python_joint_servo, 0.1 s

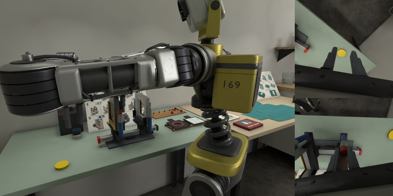R joints 98 -3 -99 84 -80 81 -82, 380 98 208, -1 0 -100, 21 98 0, 18. L joints 77 73 -72 116 -91 96 -137, 380 320 222, 0 0 -100, 0 100 0, 34. Torso joints 466. Base. Camera -161 613 450, 58 -78 -24, -80 -60 -1
right.servo_j([1.711, -0.056, -1.735, 1.474, -1.403, 1.411, -1.424])
right.gripper.move(0.018)
left.servo_j([1.335, 1.265, -1.262, 2.027, -1.596, 1.675, -2.396])
left.gripper.move(0.034)
torso.move(0.466)
base.move(0.000, 0.000, 0.000)

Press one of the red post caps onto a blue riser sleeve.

right.servo_j([1.713, -0.055, -1.730, 1.473, -1.399, 1.415, -1.426])
right.gripper.move(0.000)
left.servo_j([1.335, 1.266, -1.262, 2.028, -1.596, 1.674, -2.395])
